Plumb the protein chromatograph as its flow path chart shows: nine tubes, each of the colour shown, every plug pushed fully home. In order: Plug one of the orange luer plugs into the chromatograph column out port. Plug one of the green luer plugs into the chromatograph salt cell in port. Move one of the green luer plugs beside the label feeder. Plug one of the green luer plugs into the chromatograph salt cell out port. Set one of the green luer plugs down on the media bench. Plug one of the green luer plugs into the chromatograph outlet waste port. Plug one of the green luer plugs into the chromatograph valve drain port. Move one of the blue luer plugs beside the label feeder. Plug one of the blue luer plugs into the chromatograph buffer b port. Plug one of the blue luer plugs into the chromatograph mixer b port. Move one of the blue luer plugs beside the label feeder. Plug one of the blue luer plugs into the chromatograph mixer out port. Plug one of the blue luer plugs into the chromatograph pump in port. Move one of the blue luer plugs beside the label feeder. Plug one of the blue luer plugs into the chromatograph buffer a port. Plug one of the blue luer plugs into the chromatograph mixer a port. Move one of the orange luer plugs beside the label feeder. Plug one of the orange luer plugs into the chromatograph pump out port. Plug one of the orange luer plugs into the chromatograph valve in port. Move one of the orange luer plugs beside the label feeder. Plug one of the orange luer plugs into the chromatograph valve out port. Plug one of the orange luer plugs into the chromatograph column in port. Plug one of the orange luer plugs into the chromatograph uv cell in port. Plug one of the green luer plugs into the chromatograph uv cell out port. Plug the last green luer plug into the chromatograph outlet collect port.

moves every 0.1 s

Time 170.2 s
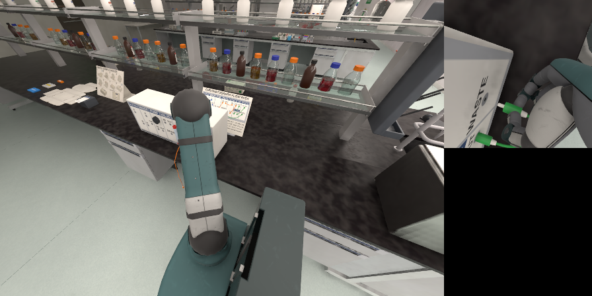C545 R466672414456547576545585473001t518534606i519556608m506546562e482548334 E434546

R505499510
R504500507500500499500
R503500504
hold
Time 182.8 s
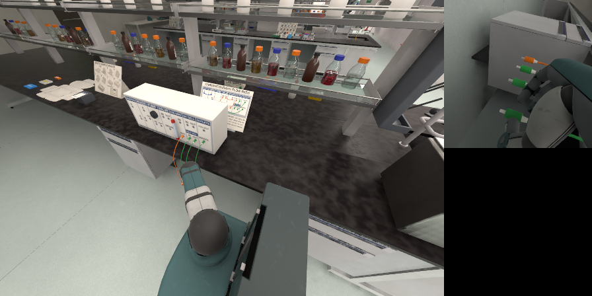C545 R456765394529553580407497536015t517526606i517568608m507544574e463647358 E434546

R504499511500502500500t500503500i500498500m499500500
Rt500503499i500496499m500500499
Rt500499500i500500501m500500501
R500500500t500502499i500496499m500500499
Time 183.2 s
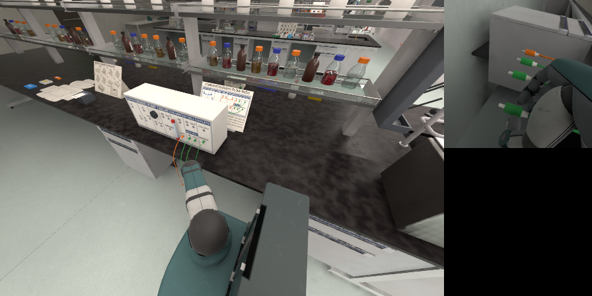C545 R457764396530553579407497537010t517529606i518565607m506544573e464647358 E434546

Rt500502501i500496501m500500501
Rt500503501i500495500
Rt500503501i500495500
Rt500503500i500495500
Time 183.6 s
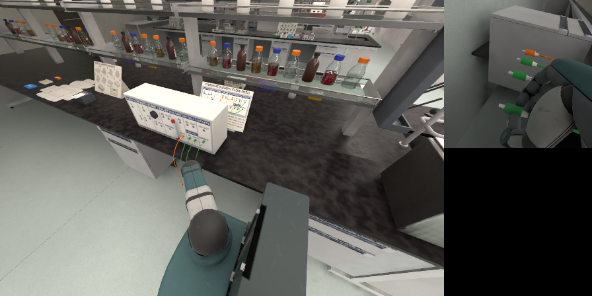C545 R457764397530553579407497537006t517531606i518561608m506544574e464647358 E434546

Rt500503500i500495500
Rt500503500i500495500
Rt501503498i501495497m500500499
Rt501510494i502489493m500500497
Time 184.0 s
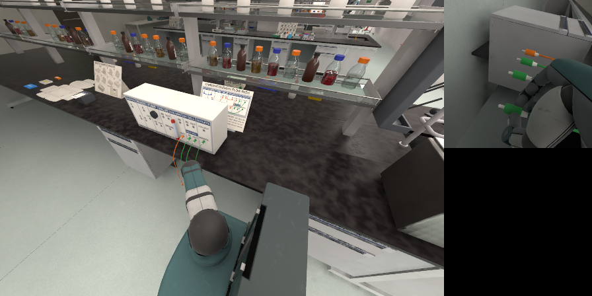C545 R457764396530553579407497537002t517533607i518557609m506544574e464647358 E434546

Rt502517490i503484489
Ri503485490m500500497
Rt502518490i503483489m500500497
Ri503483489m500500497
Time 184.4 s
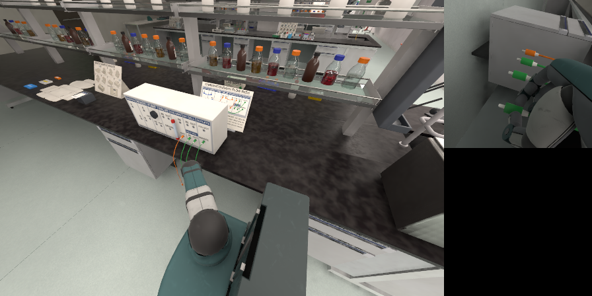C545 R457764396530553579407497537001t518534606i519556608m506544570e464647358 E434546

Rm500500497
Rm500500497
hold
Rm500500497
hold
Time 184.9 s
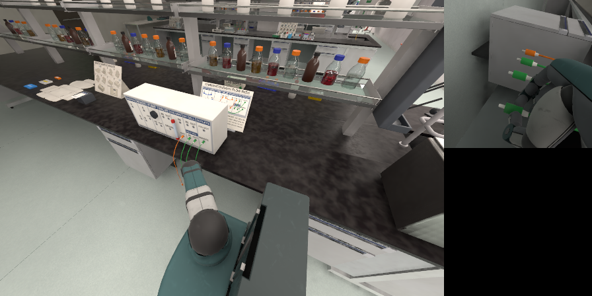C545 R457764396530553579407497537000t517535606i519556608m507544565e464647358 E434546

hold
R498492496498501504500m500501498
R496483491495503508500
R493472486492505513500
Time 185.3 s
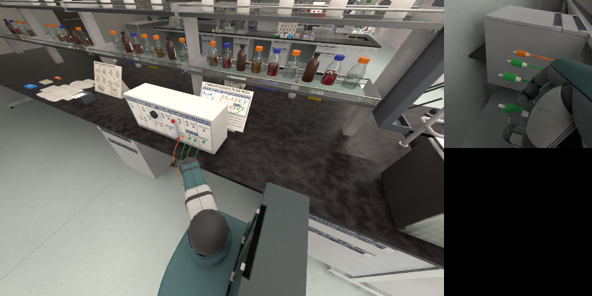C545 R455760394528559576409491540001t517535606i519556608m507545563e463643359 E434546

R491464484491506517500
R491455487489509519500
R492449491488511521500
R494446496488512521500
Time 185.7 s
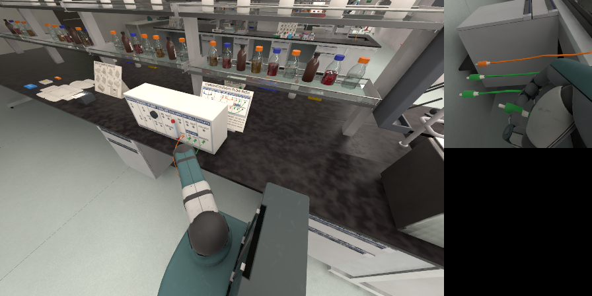C545 R451741388517577561420474555001t517535606i519556608m507545563e459623362 E434546

R495446500488513521500
R495446503488514520500
R495446504488514520500
R496446503488514520500
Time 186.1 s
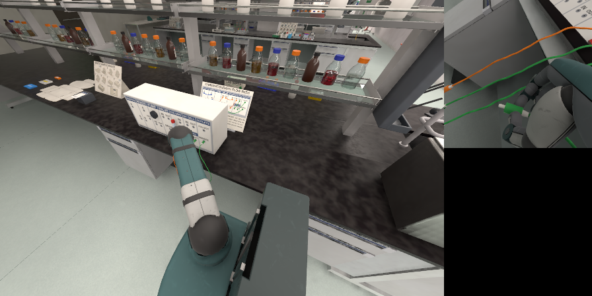C545 R448718388502590544443465574001t517535606i519556608m507545563e461596360 E434546

R496446503488514519500
R496446503489514519500
R496447503489515519500
R496447502489515519500
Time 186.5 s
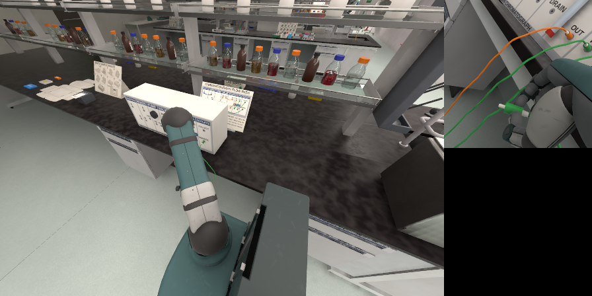C545 R446698389486594531467466588001t517535606i519556608m507545563e466570350 E434546

R496447502489515519500
R496448502489516519500
R496451502489516519500
R496457503489516519500
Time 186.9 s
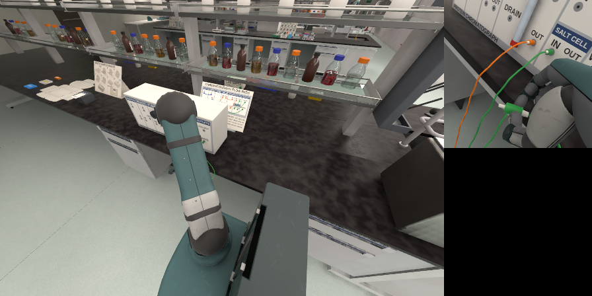C545 R443673389463591520501478598001t517535606i519556608m507545563e473550333 E434546

R497463504489517520500
R497470504490517520500
R497474504491517520500
R497478504490517520500
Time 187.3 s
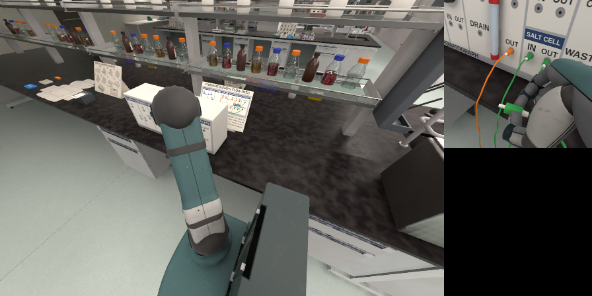C545 R441660391442579520530498595001t517535606i519556608m507545563e478541321 E434546

R498481504490517520500
R498484504491517520500
R497485504491517520500
R497487505491517520500
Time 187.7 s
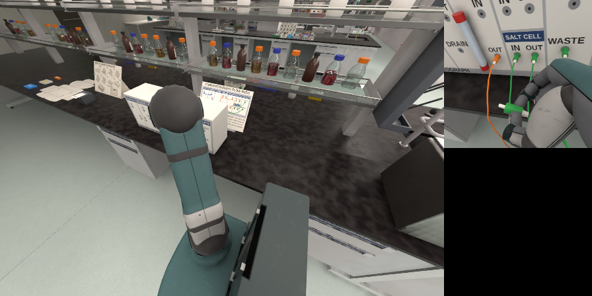C545 R439653392427563527550523584001t517535606i519556608m507545563e480538315 E434546

R498488505491518520500
R497488505491518520500
R497488504491517520500
R497489503490517519500
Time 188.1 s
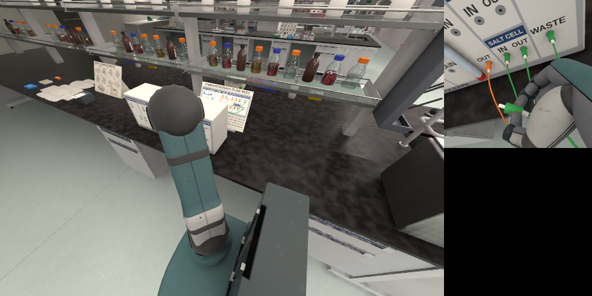C545 R438647395420545539559549564001t517535606i519556608m507545563e480537312 E434546

R496489504490517520500
R495488504490518520500
R495488504490517520500
R496487504490517519500
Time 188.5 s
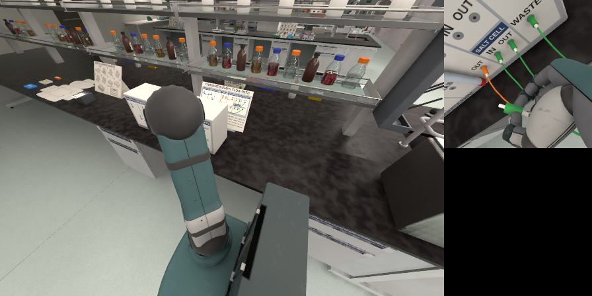C545 R436642397421528555554574540001t517535606i519556608m507545563e481536308 E434546

R495488503490518519500
R495488503489518519500
R494487504490518519500
R494487504490517518500
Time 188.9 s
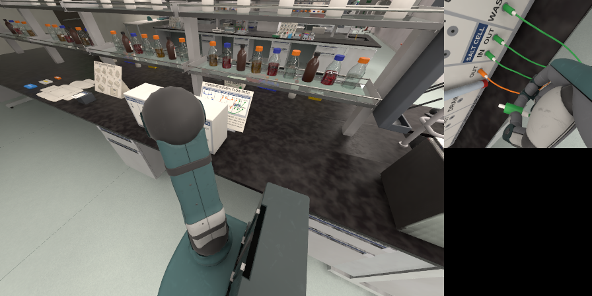C545 R434636399430518569540590517001t517535606i519556608m507545563e482534305 E434546

R494489503491515516500
R495491502493512513500
R497494501495509509500
R498496501497504505500
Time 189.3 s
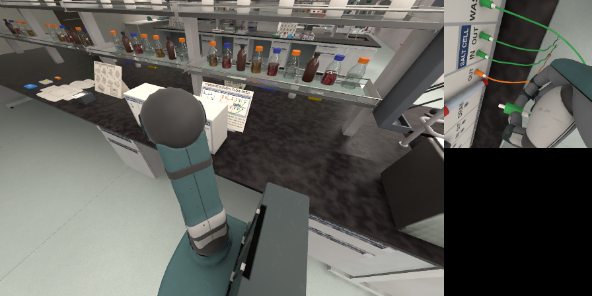C545 R433632400441513580523597500001t517535606i519556608m507545563e482534302 E434546

R499498501499501501500
hold
R500500500500500500500
Rt503517490i504483488
B501500500
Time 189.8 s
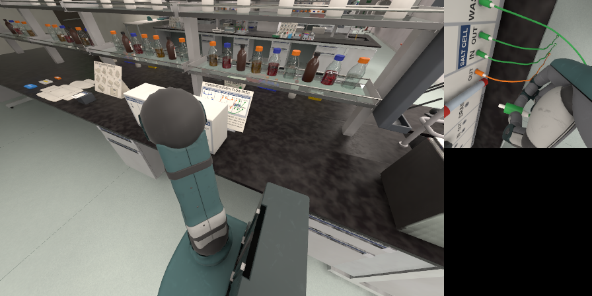C545 R433632401442514580522598500001t517535606i519556608m507545563e482534302 E434546

B508500500
B522500499
B537500498
B549500498
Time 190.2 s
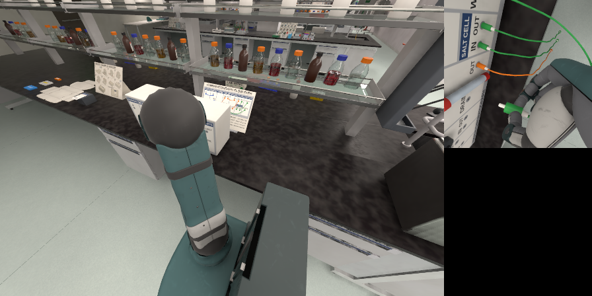C545 R432632400442513580522598500001t518535606i519556608m507545563e482534302 E434546

B556500497
B559500496
B556500496
B550500496
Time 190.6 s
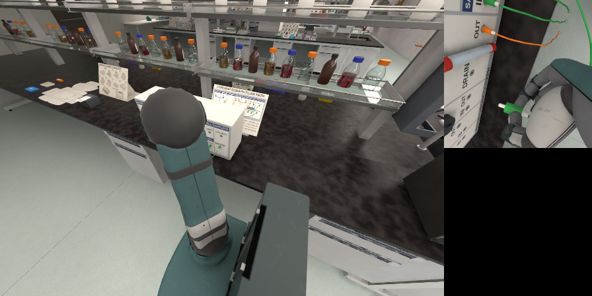C545 R433632400442514580522597500001t518535606i519556608m507545563e483534302 E434546

B539500497
B525500498
B511500500
hold
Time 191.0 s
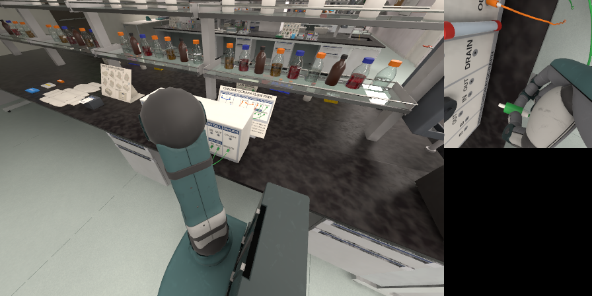C545 R433632401442514580522597500001t518535606i519556608m507545563e483534302 E434546

hold
hold
hold
hold
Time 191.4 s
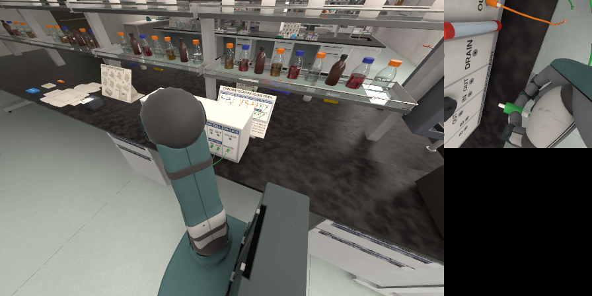C545 R433632401442514580522597500001t518535606i519556608m507545563e482534302 E434546

hold
hold
hold
R500501501
R501507504498501499500
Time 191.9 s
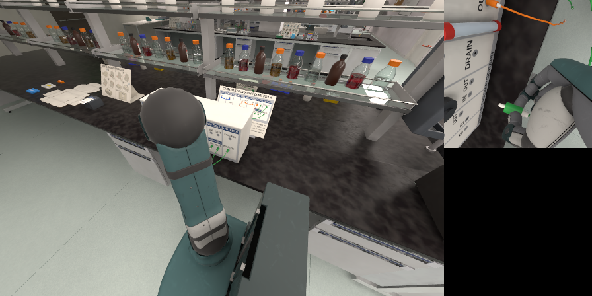C545 R433632401442513580522597500001t518535606i519556608m507545563e482534302 E434546

R502514509496501498500
R503523515493502496500
R505529520491502495500
R507534524491503495500
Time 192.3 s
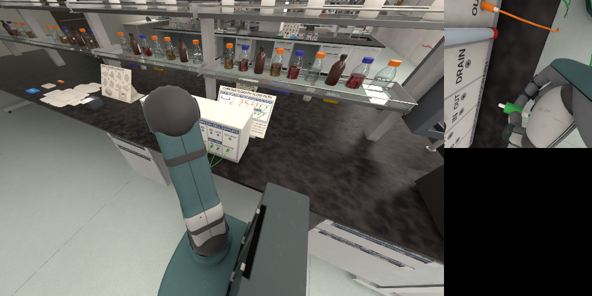C545 R434643408445526580528595489001t518535606i519556608m507545563e478537311 E434546

R510536528492504496500
R512533529494505498500
R512528527497504499500
R511521521499503499500
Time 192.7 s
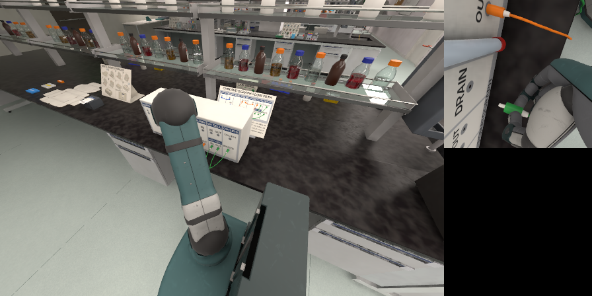C545 R439657419451533581530593480001t518535606i519556608m507545563e474545327 E434546

R509515515500503500500
R506507508
R502502503
hold
hold
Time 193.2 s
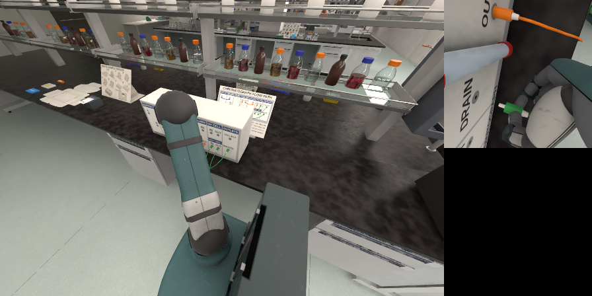C545 R441660423453533582530593480001t518535606i519556608m507545563e474548331 E434546

hold
hold
R503500505499499498500
R506500511498497496500
R507500513498497496500
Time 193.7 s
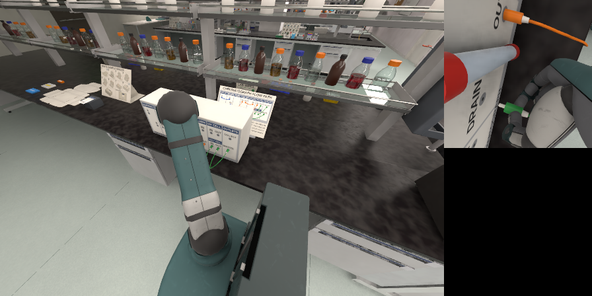C545 R442660425452536580533592479001t518535606i519556608m507545563e474549332 E434546

R506500512499499497500
R505500509
R503500507500500499500
R502499504
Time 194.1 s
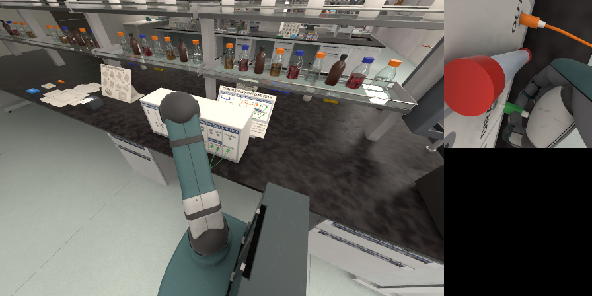C545 R443660429452538579536591479001t518535606i519556608m507545563e475550334 E434546

hold
hold
hold
R501501502
R502501504
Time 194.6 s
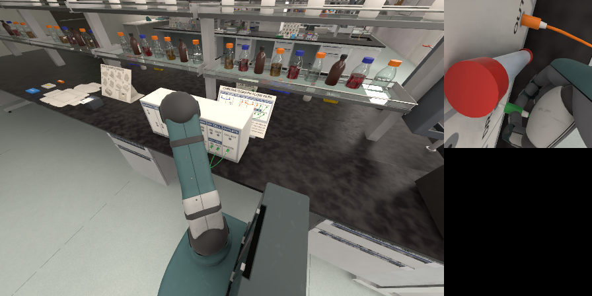C545 R444660429452537579536591479001t518535606i519556608m507545563e475550335 E434546

R502501504
hold
R501500502
hold
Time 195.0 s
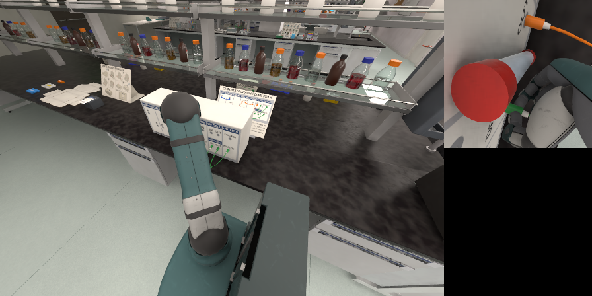C545 R444660430452538579536591479001t517535606i519556608m507545563e475551335 E434546

hold
hold
R501499502
R501498504500500500500
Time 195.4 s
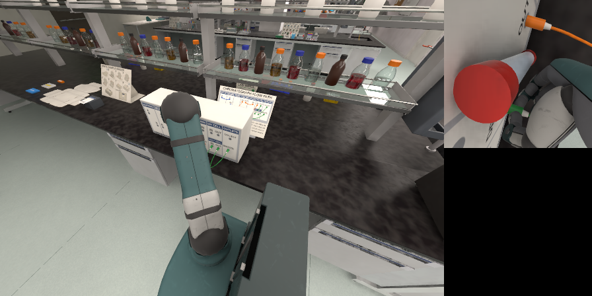C545 R445660431452538579536591478001t517535606i519556608m507545563e475551335 E434546

R502498505
R502499506
R502499507
R502499508500500500500
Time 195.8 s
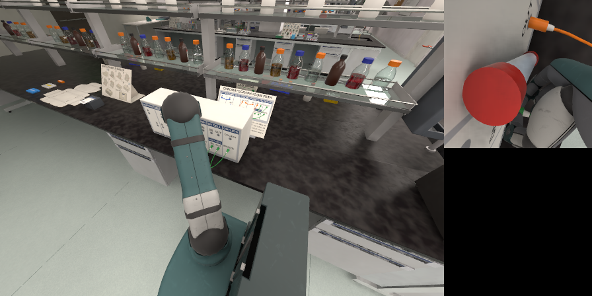C545 R445660432453538579536591478001t516535606i519556608m507545563e475551336 E434546

R502498508
R502499508
hold
Rt505516492
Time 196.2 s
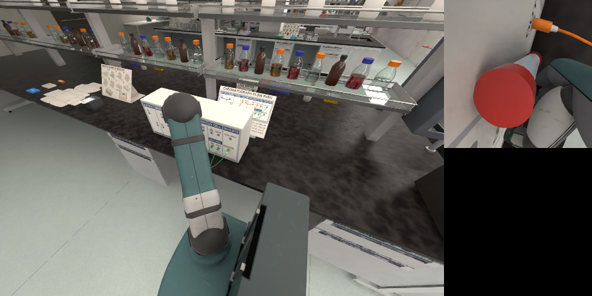C545 R446660433453539579537590478001t516535606i519556608m507545563e476552337 E434546

Rt504517490i504483489
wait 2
R500499503
R500499501500499500500t504513493i503487492
Rt501505498i501495498
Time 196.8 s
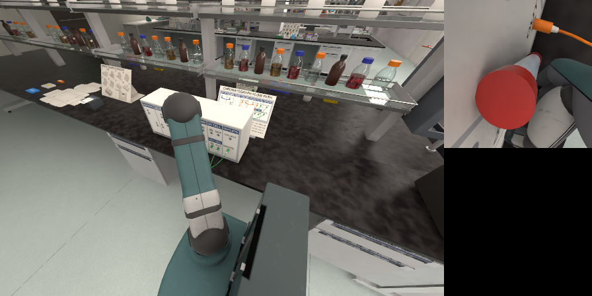C545 R446660433453539579537590478001t515535606i518556608m507545563e476552336 E434546

Rt500499500i500501500
Rt500497500i500503500
R499500502t500495500i499505499
R497500500t501492500i499509499m500499505
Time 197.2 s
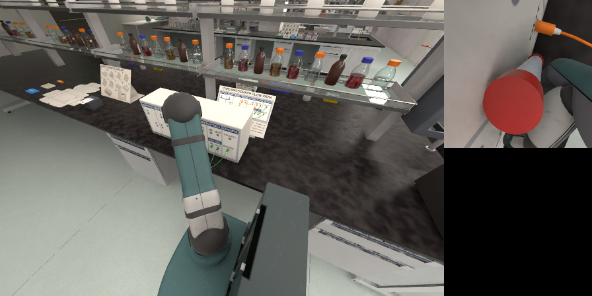C545 R446660433452539579537590478006t515531606i518560608m507545563e475552336 E434546

Rt502493501m500498507
Rt502498500i499504500m500498508
Rt502501500m500500506
Rt501502500i500499500m500501504
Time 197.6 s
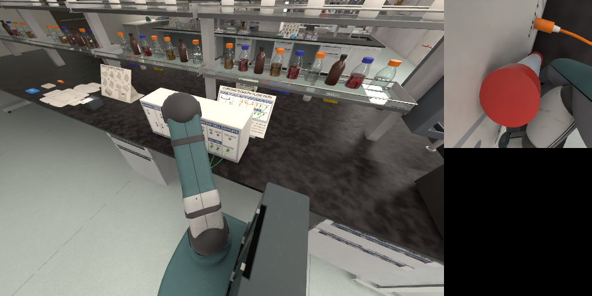C545 R445660433452539579537590478012t517527606i517566608m507543572e475552336 E434546

R500500499m500501503
R501499496
R502497492
R504494483
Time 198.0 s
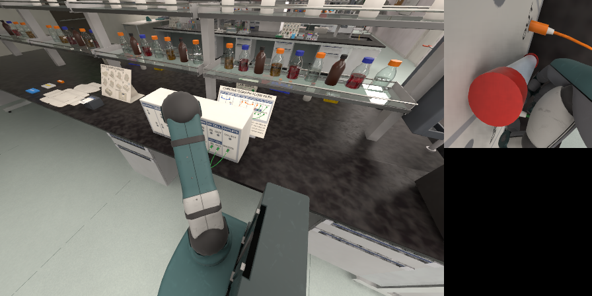C545 R446659430452539579537590478011t517528606i517566608m507544574e476551335 E434546

R504491475501499500500
R496480472502495499500
R486469472504490497500
R479463474505487496500
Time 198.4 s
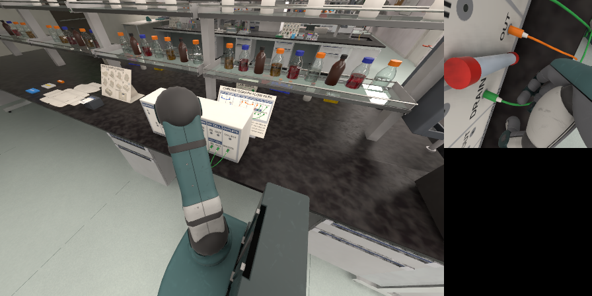C545 R443649418446536576541590486011t517528606i517566608m507544574e478543324 E434546

R475461477506485495500
R478466481506484494500
R482473485507484493500
R487480489507484493500
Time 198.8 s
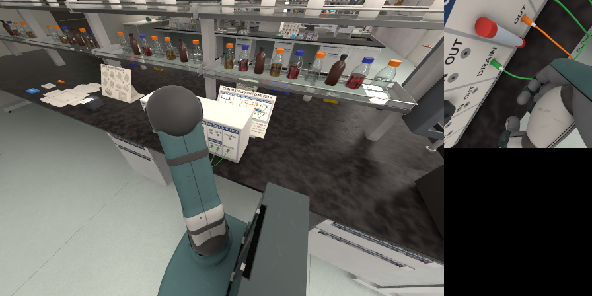C545 R435637411434535566549587503011t517528606i517566608m507544574e480537312 E434546

R491486491507485492500
R495490492507485491500
R496491494508485491500
R498493495508486491500
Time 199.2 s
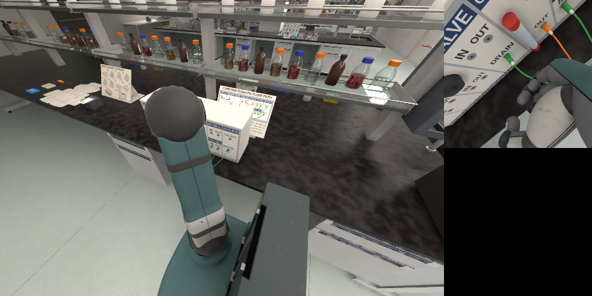C545 R432631407424538553557577527011t517528606i517566608m507544574e482535307 E434546

R499495496507486490500
R500496497507486490500
R501497497508487490500
R502498497508487490500
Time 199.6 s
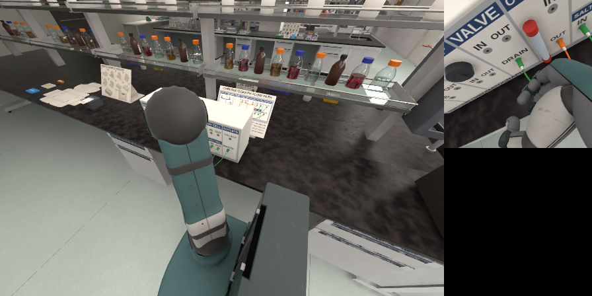C545 R432630405421544542561564547011t517528606i517566608m507544574e483534305 E434546

R503499498508487489500
R503499499507487489500
R503500499507487489500
R503500498508487489500
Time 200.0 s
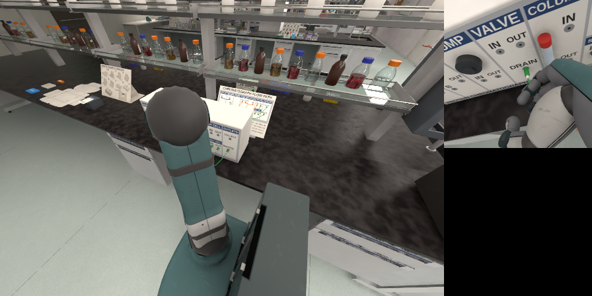C545 R433630404422552533560550563011t517528606i517566608m507544574e484534304 E434546

R503500498508487488500
R503500499507488488500
R502500499507488488500
R502500498508488488500
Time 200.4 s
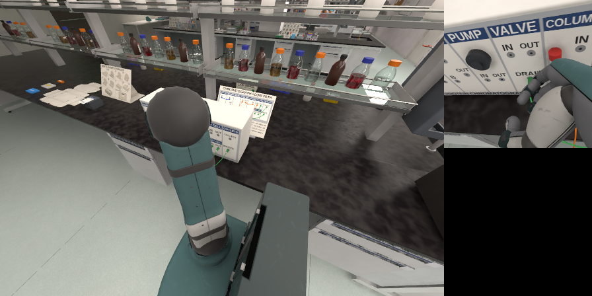C545 R435631403427564524552529580011t517528606i517566608m507544574e484534303 E434546

R502500498508488488500
R502500498507488488500
R502500498507488488500
R502500498507489489500
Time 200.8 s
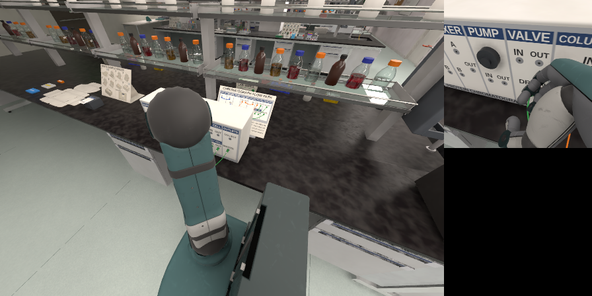C545 R436631402435574520541511591011t517528606i517566608m507544574e485534302 E434546

R502500498507490489500
R501499498506491491500
R501499499504494493500
R500500499502497496500
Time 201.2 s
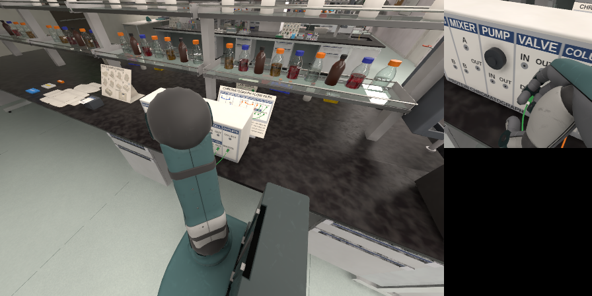C545 R437631402442580518531500595011t517528606i517566608m507544574e485533302 E434546

hold
R500500500500500500500
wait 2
B505500500
B512500500
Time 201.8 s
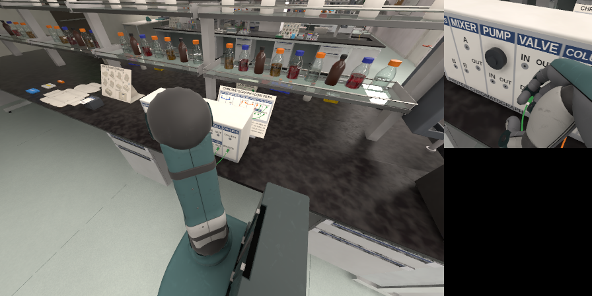C545 R437631402442580518530500595011t517528606i517566608m507544574e484533302 E434546

B521500500
B530500500
B538500500
B545500500
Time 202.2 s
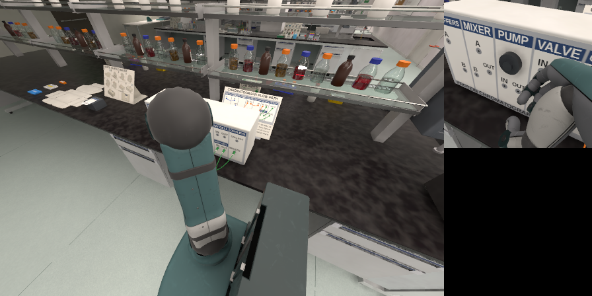C545 R437631401442580518530500595011t517528606i517566608m507544574e485533302 E434546

B552500500
B558500500
B563500499
B567500499
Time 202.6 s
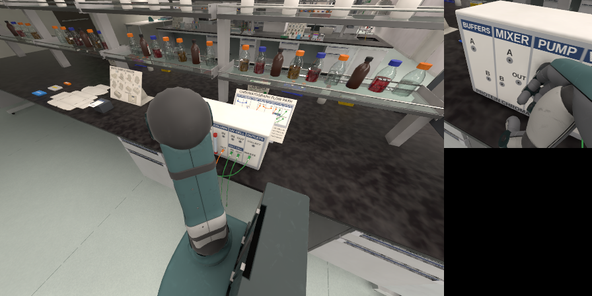C545 R437631401443580518530500595011t517528606i517566608m507544574e485533302 E434546

B569500499
B571500500
B572500500
B571500500
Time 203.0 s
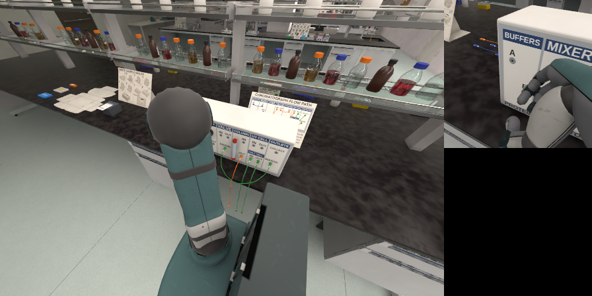C545 R437631401443580518530500595011t517528606i517566608m507544574e481533303 E434546

B569500499
R500500500 B566500499
B562500500
B557500500
